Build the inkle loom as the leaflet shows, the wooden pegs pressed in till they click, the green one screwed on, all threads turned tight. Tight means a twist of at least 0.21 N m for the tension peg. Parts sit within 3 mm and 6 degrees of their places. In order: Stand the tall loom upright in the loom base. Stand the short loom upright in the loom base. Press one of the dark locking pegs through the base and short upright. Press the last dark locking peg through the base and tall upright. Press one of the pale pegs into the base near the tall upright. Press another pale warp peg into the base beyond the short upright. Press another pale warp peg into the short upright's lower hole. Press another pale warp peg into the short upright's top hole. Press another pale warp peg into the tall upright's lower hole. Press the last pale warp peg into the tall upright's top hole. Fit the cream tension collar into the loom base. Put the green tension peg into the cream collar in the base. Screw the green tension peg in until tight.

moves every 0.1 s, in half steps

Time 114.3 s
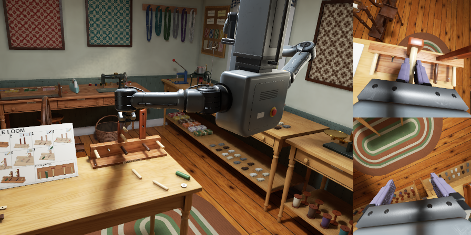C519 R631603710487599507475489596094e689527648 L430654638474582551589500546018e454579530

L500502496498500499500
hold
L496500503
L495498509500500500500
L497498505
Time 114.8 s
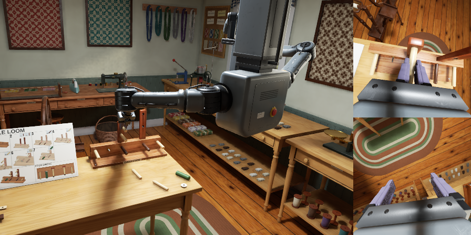C519 R631604709487599507475490596094e689527648 L430654639474582551589500545018e454579531

L502500497500500500517
hold
hold
hold
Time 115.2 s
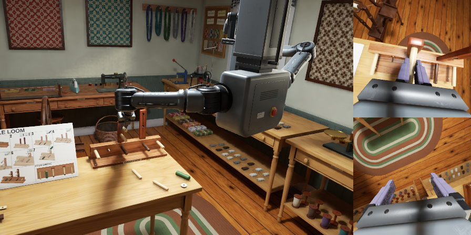C519 R631604709487599507475490596094e689527648 L430654639474582551589500546024e454579531

hold
hold
hold
hold
L504484493
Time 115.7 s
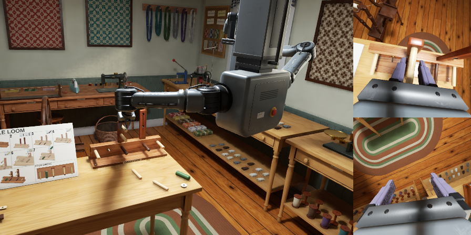C519 R631604709487599507475490596094e689527648 L430654638474582551589500545035e454579531

L509466484
L515448469500498500500
L524446456
L531486444500498500500
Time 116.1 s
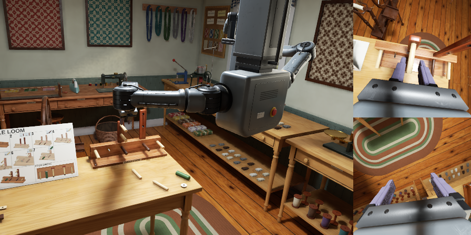C519 R631604709487599507475490596094e689527648 L434643631474582551589500546035e453575523

L538536436500496500500e503504442
L542566434500496500500
L540568437500496500500
L538572436498496499500
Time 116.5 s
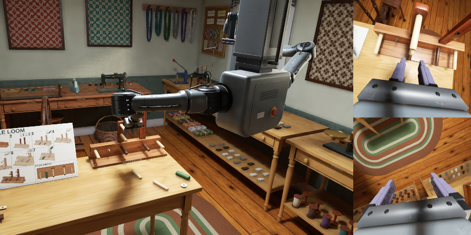C519 R631604709487599507475490596094e689527648 L443657616472582550587500549035e454578511

L537570438500496500500
L536570440500494500500
L537570438500494500500
L537570438500496500500
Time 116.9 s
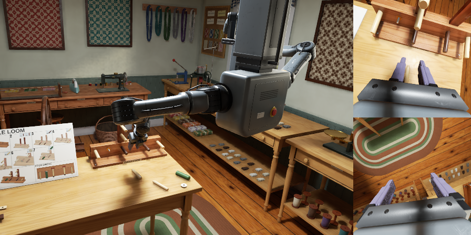C519 R631604709487599507475490596094e689527648 L451673603470582549585500553035e457583501

L537570438500496500500
L538568441500496500500
L536564444500496500500
L526548457
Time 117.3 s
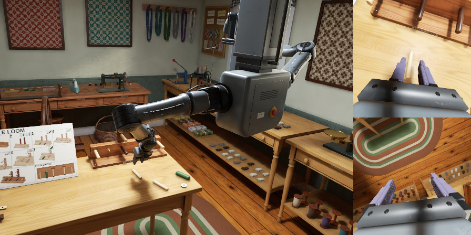C519 R631604709487599507475490596094e689527648 L459687590468582547583500555035e460587495

L517532470500498500500
L508516486
hold
hold
hold
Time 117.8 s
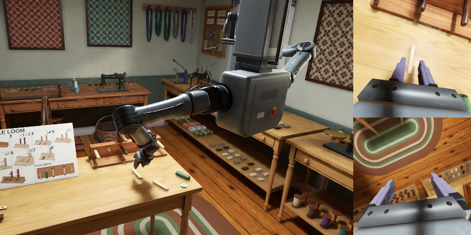C519 R631604709487599507475490596094e689527648 L461690587468582547583500556035e461588493

L500500500
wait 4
L497514505
L492534509e493512526
L488554516
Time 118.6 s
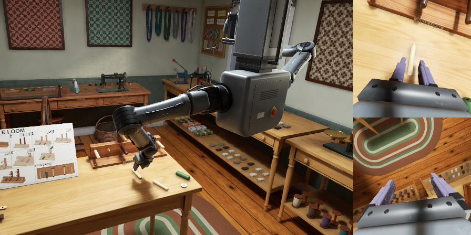C519 R631603709487599507475490596094e689527648 L459695589468582547583500556035e460590496

L486562522502500501500
L489554519
L489534515
L493514508
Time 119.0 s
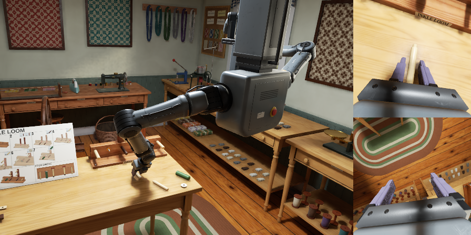C519 R631604709487599507475490596094e689527648 L457705593468582548583500556035e459596504

hold
hold
L498500499500500500466
hold
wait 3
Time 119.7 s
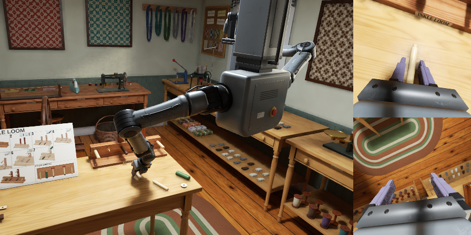C519 R631604709487599507475490596094e689527648 L457705593468582548583500556035e459596504

hold
hold
hold
hold
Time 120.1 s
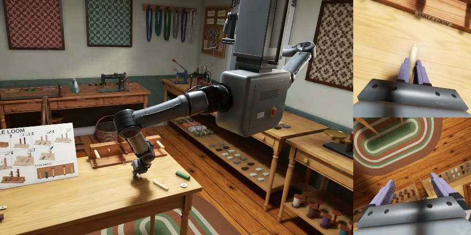C519 R631604709487599507475490596094e689527648 L457705593468582548583500556018e459596504

hold
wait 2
L501478503
L501454510
L504438530500502500500
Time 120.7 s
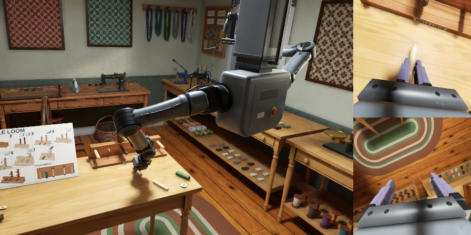C519 R631604709487599507475490596094e689527648 L457699594468582548583500556018e459594502

L511430554500504500500
L514434572500504500500
L516440582500504500500e485488560
L518442586500506500500
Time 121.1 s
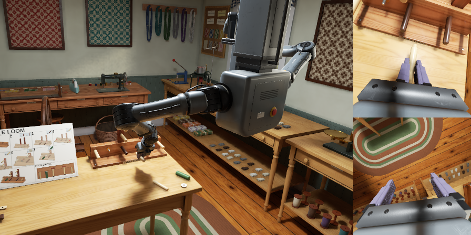C519 R631604709487599507475490596094e689527648 L460684611470581550585500553018e456591510

L515440584500506500500
L516442582498506499500
L517442585500506500500
L517442585500506500500
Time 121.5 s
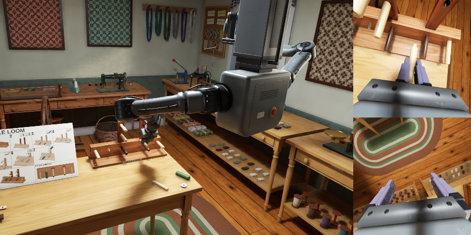C519 R631604709487599507475490596094e689527648 L464671629472582551587500549018e455589525

L516444582499506502500
L511448582
L505456576500504500500e507480568
L496472560e508486551
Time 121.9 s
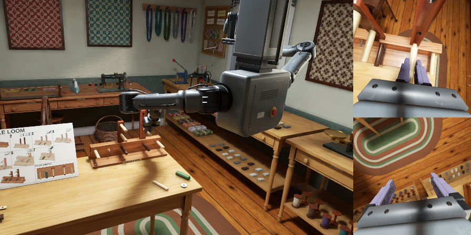C519 R631604709487599507475490596094e689527648 L466661647474582551589500545018e456585542

L488490542e508496534
L493498521e505500516
Le499498502
L498500499
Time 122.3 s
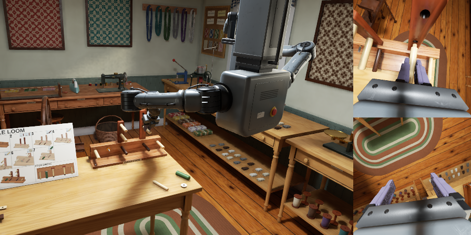C519 R631604709487599507475490596094e689527648 L465660650474582551589500545018e457584546

hold
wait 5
L499500506
L496500511
L495500513
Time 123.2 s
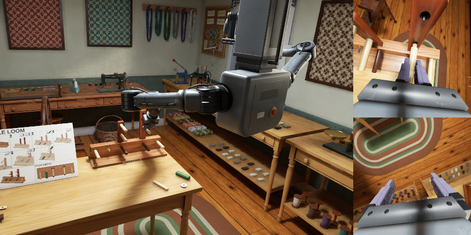C519 R631604709487599507475490596094e689527648 L464660652474582551589500545018e457585547

L493498512
L492496514502500501500
L493496517
L492494518503500502500
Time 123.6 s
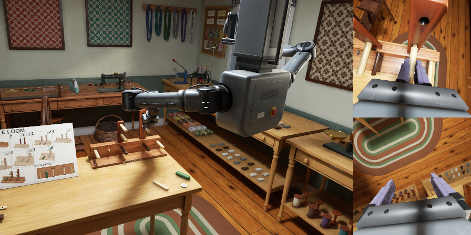C519 R631604709487599507475490596094e689527648 L463660654474582551589500545018e458585549

L489492519
L488492521506500501500
L489490524
hold
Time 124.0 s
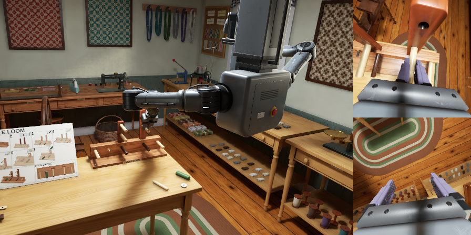C519 R631604709487599507475490596094e689527648 L462660655474582551589500545018e458585550

hold
L494494510505500503500
L499498502502500501500
L502500497
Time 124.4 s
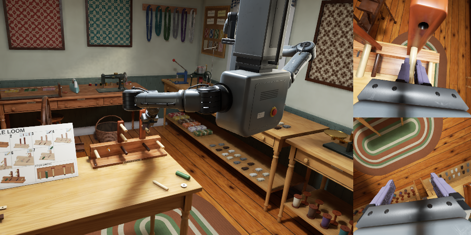C519 R631604709487599507475490596094e689527648 L462660655474582551589500545018e458585550

L504502493500500500500
L505504491
hold
L502502497498500499500
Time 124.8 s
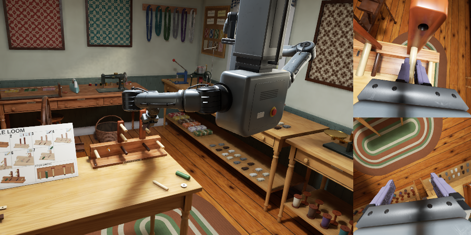C519 R631603710487599507475490596094e689527648 L463660655474582552589500545018e458585549

hold
L501502498498500499517
L500502500
L499500502
hold
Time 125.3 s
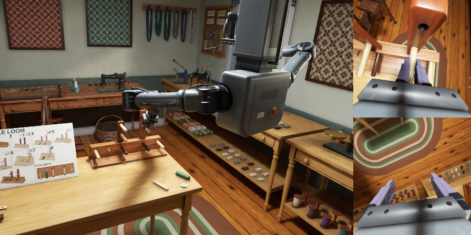C519 R631604709487599507475490596094e689527648 L463660655474582551589500545019e458585550

hold
hold
hold
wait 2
L503482495
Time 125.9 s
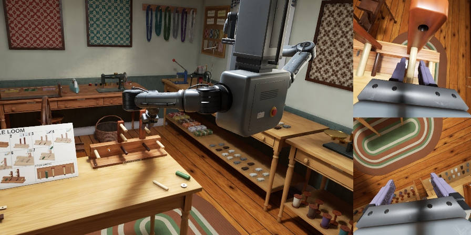C519 R631604709487599507475490596094e689527648 L463660655474582551589500545035e458585550

L507462483
L515444465500498500500
L523442446500496500500
L529474427500494500500
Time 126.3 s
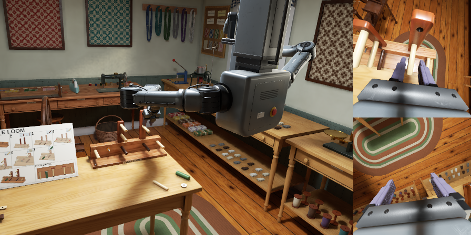C519 R631603709487599507475490596094e689527648 L466649647473582551589500546035e456580544

L533516413500490500500e488500448
L534542407500488500500
L533546408500490500500
L533550408498490499500
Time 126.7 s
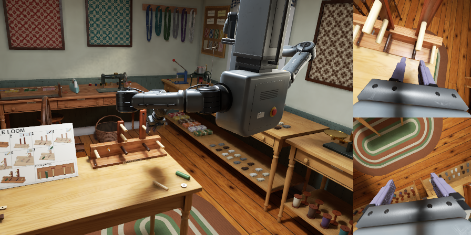C519 R631604709487599507475490596094e689527648 L473656628469582549585500553035e454582532

L534548411498488499500
L534548411500488500500
L532548410500490500500
L533548408500490500500e506518448
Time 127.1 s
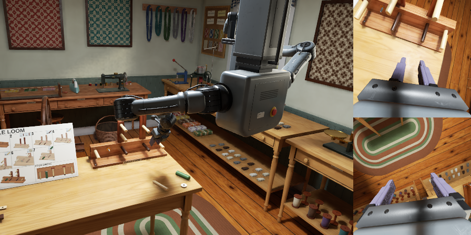C519 R631604709487599507475490596094e689527648 L480666608465582546580500560035e455588521

L531546412500490500500
L529542420500490500500
L527538431500492500500
L524532440500494500500
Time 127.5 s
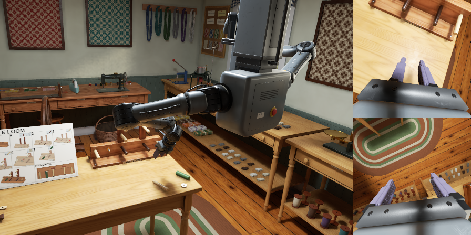C519 R631603709487599507475490596094e689527648 L487676590462582544575500566035e457591508

L517524452498494499500
L512518466
L514514476503498499500
L511514472503496499500
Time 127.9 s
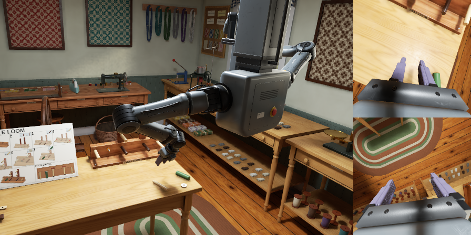C519 R631604709487599507475490596094e689527648 L491681581461582541573500568035e458590501

L508514473502496501500
L508514473502496501500e496522537
L508516470502496501500e501538535
L508518465502496501500e508552530
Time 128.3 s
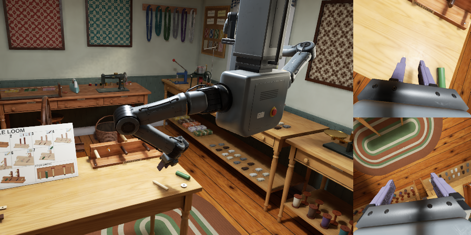C519 R631603709487599507475490596094e689527648 L493684574460582540571500570035e458594506

L509516468502494501500e512558523
L510518466e516552512
L510518466499496502500e521550496
L511520465499494502500e528552467
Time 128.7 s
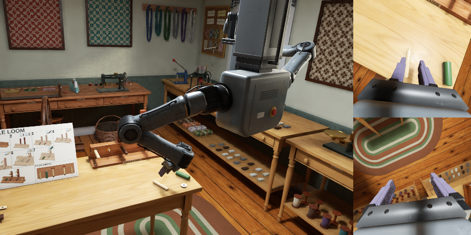C519 R631604709487599507475490596094e689527648 L496688566459582539569500573035e461605508

L509516471e531538453
L503508483e518516469
hold
hold
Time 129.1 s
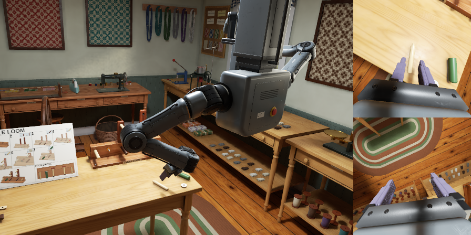C519 R631604709487599507475490596094e689527648 L497690562458582538567500574035e465610501

hold
hold
hold
L497500501
hold
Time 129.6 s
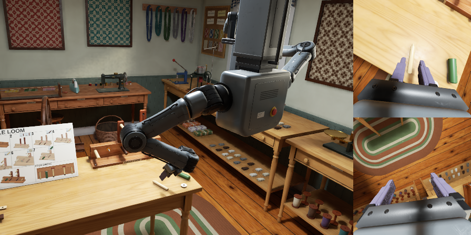C519 R631604709487599507475490596094e689527648 L497690562457582539567500574035e465610501

hold
L502500501
hold
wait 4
L495514504e502498492
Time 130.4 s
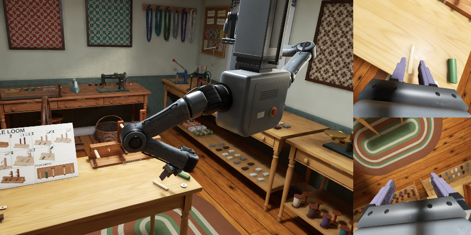C519 R631604709487599507475490596094e689527648 L497690562458582539567500574035e465610501

L491532509500498500500e504498484
L486552513501498498500e505496482
L482564515e506498481
L481554513e508504486
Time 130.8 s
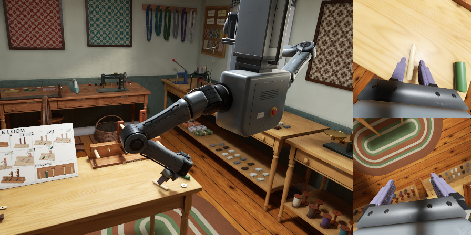C519 R631604709487599507475490596094e689527648 L494701565457582539567500575035e466610498

L488534509e504502493
L494514506
hold
hold
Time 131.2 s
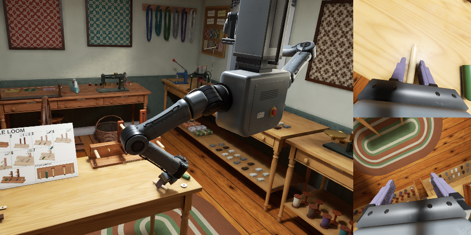C519 R631604709487599507475490596094e689527648 L492705566458582539567499575035e467610497

L499500502500500500466
hold
hold
hold
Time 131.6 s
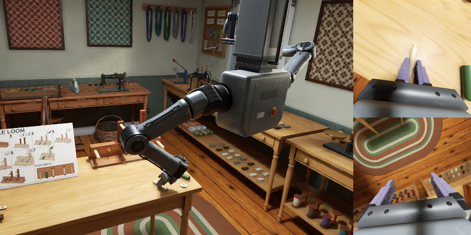C519 R631604709487599507475490596094e689527648 L492705567458582538567500575018e467610497

hold
hold
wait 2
L501478503
L498454508
